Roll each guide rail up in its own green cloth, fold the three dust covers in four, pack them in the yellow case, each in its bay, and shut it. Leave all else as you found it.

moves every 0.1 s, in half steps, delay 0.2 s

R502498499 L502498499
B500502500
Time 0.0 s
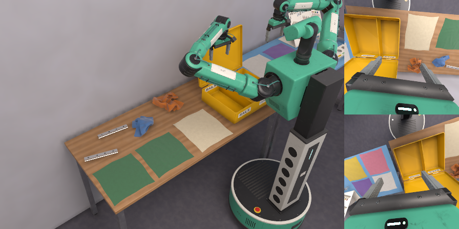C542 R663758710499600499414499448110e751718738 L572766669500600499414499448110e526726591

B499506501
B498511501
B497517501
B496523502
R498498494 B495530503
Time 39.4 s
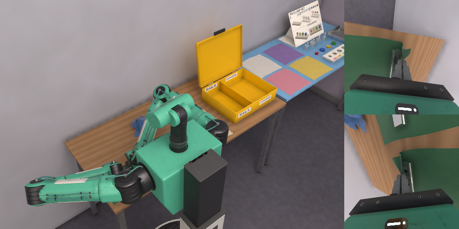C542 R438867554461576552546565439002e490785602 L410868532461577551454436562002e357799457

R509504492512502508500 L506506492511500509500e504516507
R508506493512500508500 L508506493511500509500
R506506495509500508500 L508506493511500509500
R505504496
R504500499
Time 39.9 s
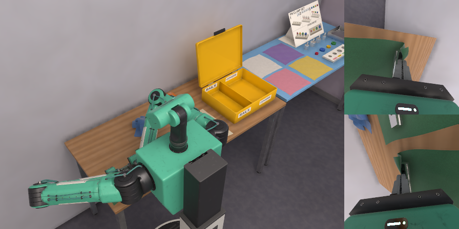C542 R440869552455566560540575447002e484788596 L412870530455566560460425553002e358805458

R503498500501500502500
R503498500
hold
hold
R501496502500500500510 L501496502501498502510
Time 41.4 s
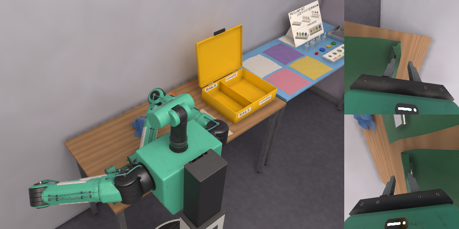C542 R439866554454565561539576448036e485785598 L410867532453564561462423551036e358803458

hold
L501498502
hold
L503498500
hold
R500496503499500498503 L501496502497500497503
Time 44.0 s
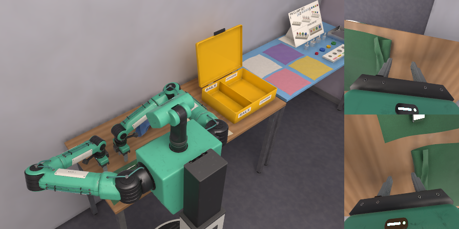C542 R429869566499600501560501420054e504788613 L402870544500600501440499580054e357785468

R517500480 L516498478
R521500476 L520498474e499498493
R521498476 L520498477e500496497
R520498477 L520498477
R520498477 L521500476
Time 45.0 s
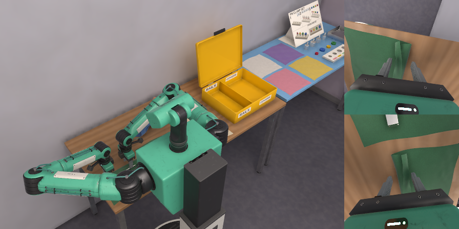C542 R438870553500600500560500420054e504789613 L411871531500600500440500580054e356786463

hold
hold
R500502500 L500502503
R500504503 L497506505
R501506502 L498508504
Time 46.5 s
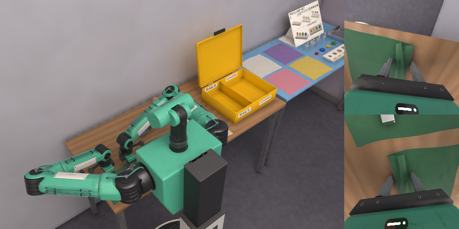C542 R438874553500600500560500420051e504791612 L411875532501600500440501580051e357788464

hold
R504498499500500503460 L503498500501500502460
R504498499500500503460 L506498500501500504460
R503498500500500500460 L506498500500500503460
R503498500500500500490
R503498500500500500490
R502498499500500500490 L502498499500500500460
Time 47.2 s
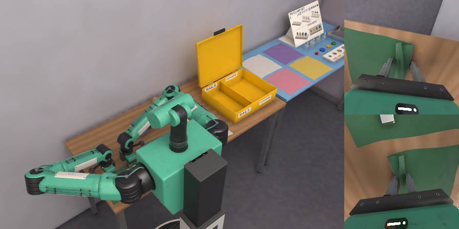C542 R438874553499600500560500420024e504791612 L411875532499600500440500580049e357788465

L502498499500500500490
L502498499500500500490
L502498499501500502490
L501500502501500502490
hold
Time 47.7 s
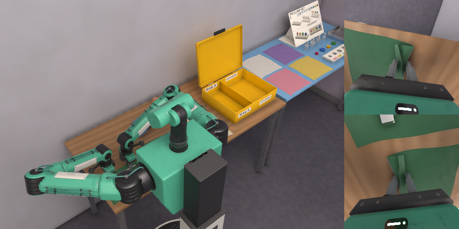C542 R438874553499600500560500420024e504792612 L411875532500600500440500580024e357788464

hold
R503498500501498502500
R504496499508498506500 L502496499508498506500
R504492499515498511500 L502494499515498511500e499494493
R504490499518498511500 L500492500518498514500
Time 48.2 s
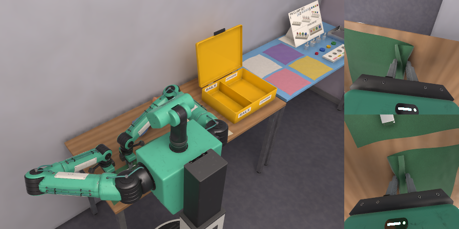C542 R438874554497600502560504420024e504791612 L411875532498600503440497580024e357788463

R501490502519498513500e486476493 L498492501519498515500
R498492504519498515500 L497492505519500515500
R497492505520500517500 L494492508522500516500
R495492510522500516500 L492492512523498517500
R494492511522498516500 L491494514523498517500
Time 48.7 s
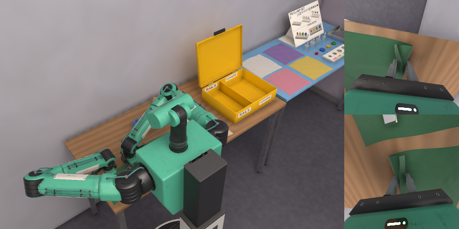C542 R437873555485597520558526423024e500786610 L410874533485597521442474577024e356789461

R493492514523498517500 L492494515523498517500
R492492512522498518500 L492492515520498517500
R492494512519498515500 L489494515519500515500
R491494514518498514500 L489496515519500513500
R491496514518498514500 L489496515518498514500
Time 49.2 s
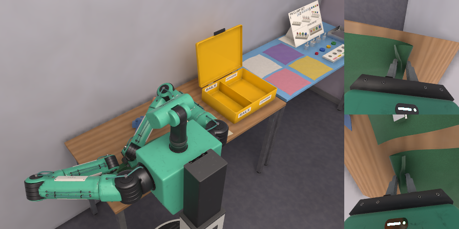C542 R434872559471587539553549430024e496785607 L407873537470587539448451570024e357793460

R491496514518500514500e485496489 L490496516518498514500e502512509
R492496515516500512500e484496488 L490498516518500514500e499504508
R491498514518498514500e487500488 L490498516518500514500e503518503
R489498515519498515500 L489500518520498514500e504526502
R491498514519498515500 L490500516520498514500e503526500
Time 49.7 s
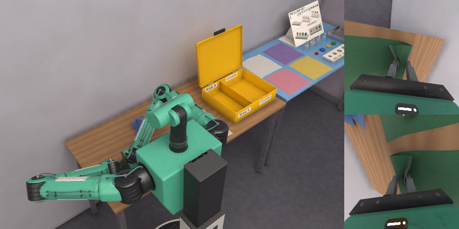C542 R430872564460574554545568441024e492785604 L403873542459574554456432559024e357797461

R495498507512498511500 L495498510514500509500e503516500
hold
hold
hold
R503498495493500495510 L504498499493498492510
R506500492486500491507 L506500498485498486506
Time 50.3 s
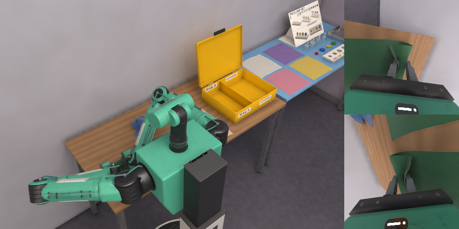C542 R429872566455567559541574447024e490786602 L402873544455567559460426554024e358801461

R508500491484500488500 L508502493484498485500
R508502493484500488500 L508504491484500488500
R508500493484500488500 L509504489484500488500
R509498492484500488503 L509502489482500486500
R509496492485500489500 L509500489482500486510
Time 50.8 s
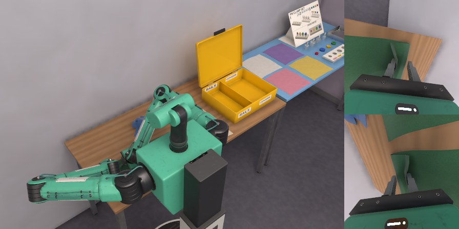C542 R430872564463578550547562438031e493785605 L403873543462578550453437562033e357796461

R509498492485500489506 L511498491484500488510
R511498491482500489500 L512500487482500486500
R511496491481500487506e515494511 L512498487482500486506e499474508
R511496488481500485500 L512496487480500486500e498472510
R512496487481500485506 L512494487480500486510
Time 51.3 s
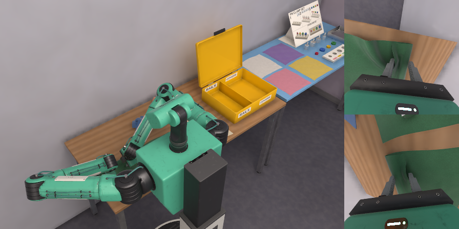C542 R432872561472589536554546429046e498784608 L405874540473589536445455570040e357791461

R511496488480500486500 L512494489481500485500
R508492491481500487505 L509492492482500486505
R508490493482500486500 L505490493481500487500
R507486496482500486505 L506486495481502487506
R504486499482500486500 L504484499482502486500
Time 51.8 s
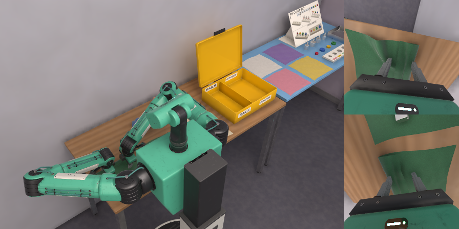C542 R434871558485597519559524423057e501784611 L407872537486597519441476577056e356786462

R503488500484500488500 L503488500482500486500
R500494503486500491500 L500492503486500491500
R497498505492500494500 L497496505493500495500
R495498510496500495500 L495498510496500498500
R492498512497500497500 L491498514496500498497
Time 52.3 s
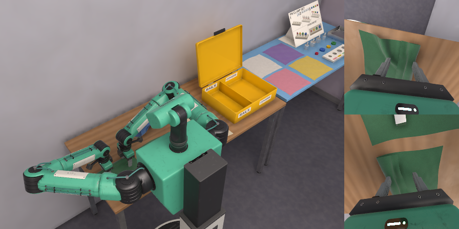C542 R434869558496600504560505420062e504786612 L407870537497600505440495580062e357784464

R490498516496500498500 L490498516496500495500
R490498516496500498500 L490498516496500495500
R495498512 L495498510
R500498503499500498500 L500498503
hold
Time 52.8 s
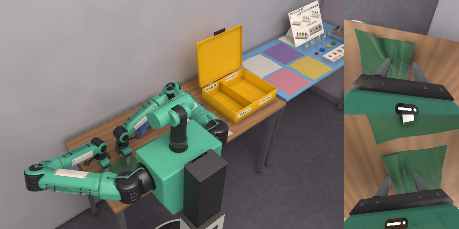C542 R431869562499600500560501420062e504787613 L404870541501600501439500580059e357784467

hold
R497508508 L497506505498500501500
R492516515501500502497e499506498 L492514512
R495518510e495504497 L495516510
R500514503 L501516502500500503497
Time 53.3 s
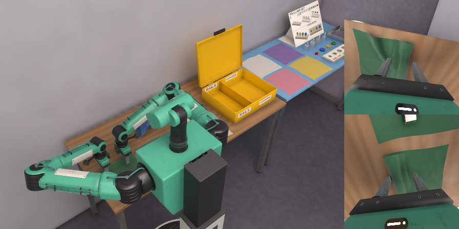C542 R430870564500600500560500420060e504787612 L403871542500600500440500580059e357784468

R504512499 L502514496e501504507
R503508500 L502508499
R503506500
hold
hold
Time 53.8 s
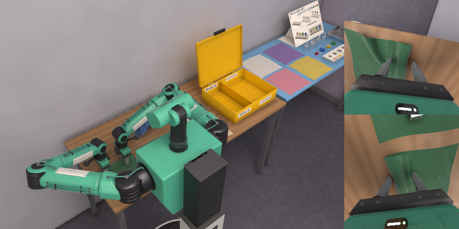C542 R430874564500600501560501420059e503789612 L403875543499600500440500580056e357785470

hold
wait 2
R502498499500500500460 L503498500502500499460
R503498497499502498460 L504498499502500499460
R503498497499502498460 L504498499500500500460
R503498500500500500490 L503498500500500500490
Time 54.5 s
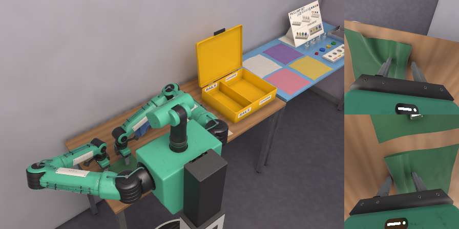C542 R430874564500600500560500420048e503789612 L403875543500600500440500580035e357786469

R503498500500500500490 L501500502500500500490
R503498500500500500490 L503500500500500500490
R503498500500500500490
R503498500500500500490
R502498499500500500490
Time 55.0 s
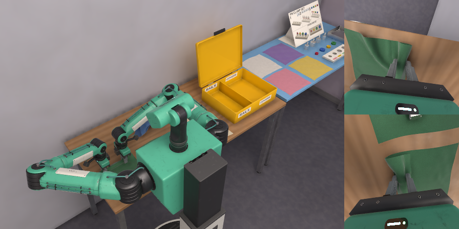C542 R430874564501600500560500420025e503789612 L403875543500600500440500580025e357786469

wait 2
R500498503508498509500 L500498503508500506500
R497496505516498515500 L498498507516500512500
R497496505519500515500 L497498508520500514500
R497496505519500515500 L495498507520500514500
R497496505519500515500 L495498507518500514500
R497496505519498515500 L498498507519498515500
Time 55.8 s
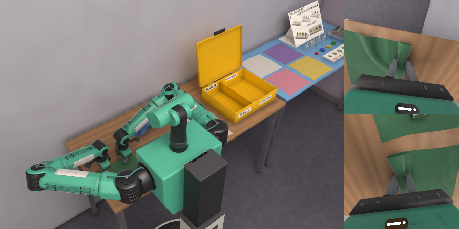C542 R429873566490599514559517421025e502786612 L402875544490598514441483579024e357786466

R497498505519498515500 L498498507520498514500
R497498505519500515500 L498498507520500514500
R497498505519500515500 L497498508519500515500
R497498505519500515500 L497498508518500514500e499512496
R497498505519500515500e485496489 L497498508520500514490e500510497
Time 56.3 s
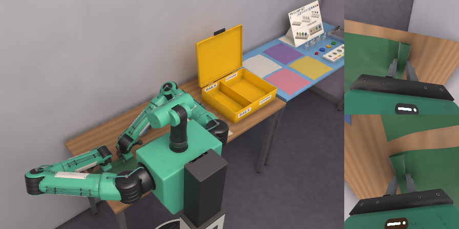C542 R427873568476592531555540427025e500784610 L400874546476592531445461573023e357789464

R497498505519500515500 L498498507520498514490
R497498505519500515500 L497500505520498514490
R497498505519500515500 L498500507520500514500
R498496501519500515500 L498500504520498514500
R503496497519500515500 L503500500519498513500
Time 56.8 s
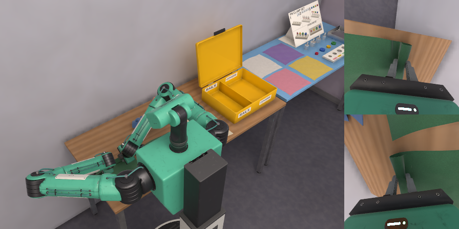C542 R426873569465582546549558435025e496784607 L399874548465582546451442565024e357794463

R505496496511500509500 L503500497512500508500
R503498497
L501500502
R502498499500500500500
R502498499499500498510 L503500500499498498510
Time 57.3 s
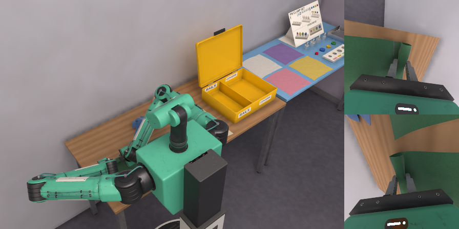C542 R426872569458573554544568441025e494786605 L399874548459573555456432559024e357797462

R505498496491500492505 L503500497491498492505
R509504492481500485500e509490508 L505504493481498487503
R508502493478502482500 L506504492477498483500
R511498491478500482505 L511500488476500481505
R511496488477500483500 L512498487476500481500e499468511
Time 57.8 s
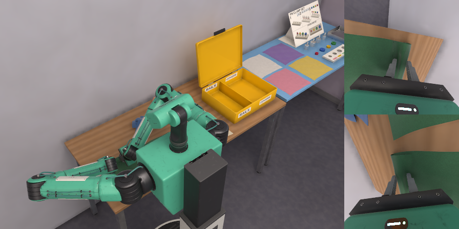C542 R426873568464581547548559436030e495783607 L399874547463580547452440564031e357794462

R512494487475500484508 L512496487476500481508
R514494485476500481500 L514494485476500481500
R515496484476500481508 L517494483476500481508
R515494484476500481500 L515492484474500480500
R512492487476500481505 L512490487476500481505
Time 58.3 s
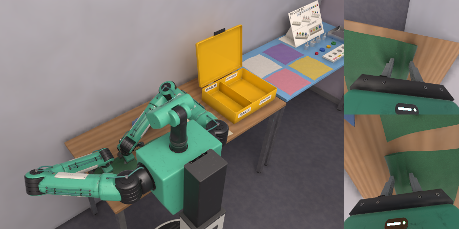C542 R429872565480594528557534425050e500783610 L402873543479594527443466575050e357787464

R509490492480500486500 L509488492480500486500
R506488495485500489505 L506488495485500489504
R503488497488500489500 L503488497486500491500
R503490500488500489500 L502488499488500492500
R500494503490500495500 L498492504492500494500
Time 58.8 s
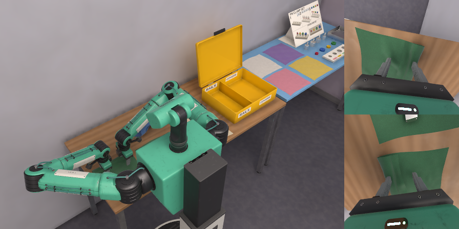C542 R431869562494599509560511421060e503785612 L404871541494599508440489579060e357784466

R497498508495500497500 L497496508495500497500
R494498511497500497500 L495498512496500498500
R492498515497500497500e500500500 L492498515497500497500
R489498518496500498500e500500500 L489498518497500497500
R487498519 L487498519497500497500
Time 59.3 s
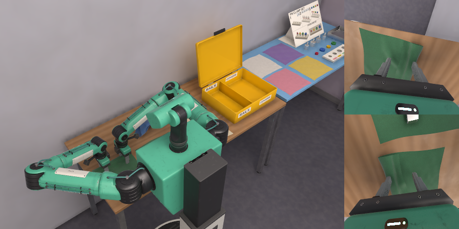C542 R430869564499600502560502420060e503786612 L403870543498600502439498579060e357783468

R492498512499500498500 L492498512
hold
hold
hold
R500498506 L498500504498500501496
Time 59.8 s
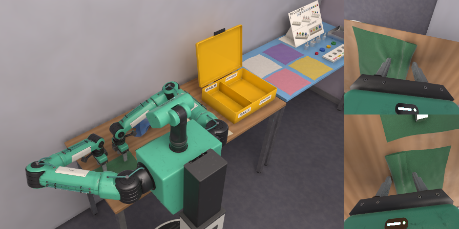C542 R427869567501600500560500420060e503786612 L400870546501600500439500579060e357783470

R495498512 L494502511498500501492
R493500517 L492504512
R495500515501502502500 L494504511e501500510
R498498507 L497510505e502500511
L501518502501502502496
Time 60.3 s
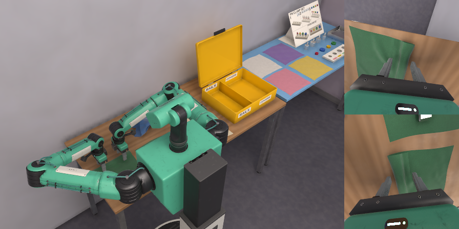C542 R426869570500600500560500420060e503786612 L399871548500600499439501579052e358783472

L503522500
L502520499500500500500
L502510499
L503502500
R503498500
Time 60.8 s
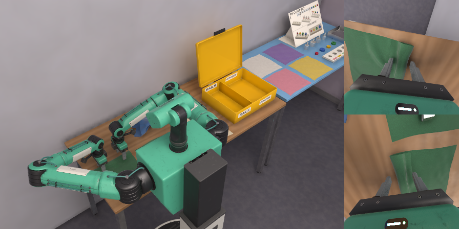C542 R425869571500600501560501420060e503786612 L398876549500600500440500580048e358785473

L504498499500500500476
L503498500
hold
hold
L502498499501500502490
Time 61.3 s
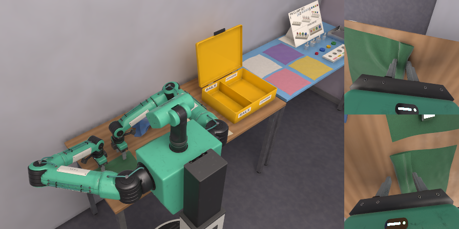C542 R425869571500600501560501420060e503786612 L398876549500600500440500580025e358785473

L503498500501500502490
L503498500500500500490
hold
hold
hold
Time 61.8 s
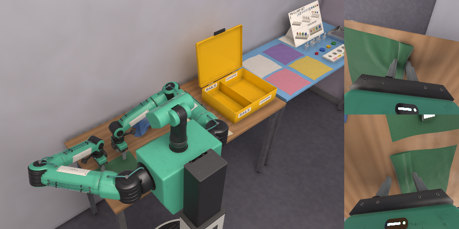C542 R425869571500600501560501420060e503786612 L398876549500600500440500580025e358786473

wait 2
R500500500489498494497 L500496500511500509500
R498500501480498486500 L500494500522500516500
R497498503478500484500 L500494500524500519500
R498496501478500484500 L503494500526500520500
R500498503478500484500 L503494500526500520500
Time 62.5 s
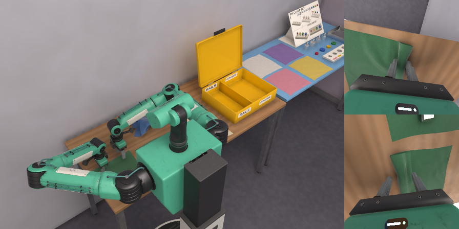C542 R424869571508599489560486421057e503790612 L398876549490599512441484579025e357786470

R501498502478500484497 L501494502524500519500
R501498502480500483500 L501494502524500519500e498510489
R500500503480500483500 L502494499526500520500
R500500503480500486500 L502494499527500519500
R501500502480500486500 L503494500526500517500
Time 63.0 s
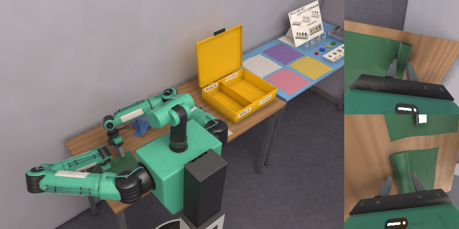C542 R424868572523592469556461427054e499796609 L398875549472589536447455572025e357789465

R503502500480500483500e475522477 L503494500524498519500
R504504499480500483497 L501494502526498520500
R505504496478500484500 L501494502527500519500
R505502496481500487493 L502496499523500517500e502524496
R508506493489500491500 L503496500515500511500
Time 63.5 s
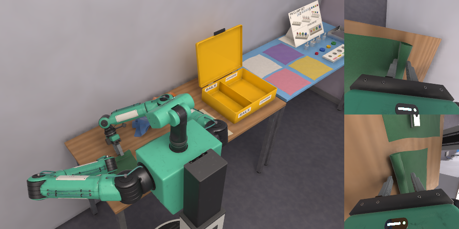C542 R424869572537579451548439437051e494803603 L398873549458571556457430557025e357797462

R509508492497500497492
R511508491
R508506493500500500490
R505504496
R502502499
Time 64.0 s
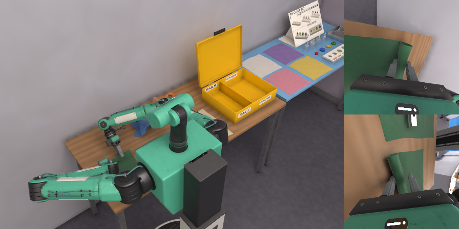C542 R425872570540575447545434440027e494806602 L398873549455566560461425553025e358799463

hold
hold
hold
R503498500501500502473
hold
hold
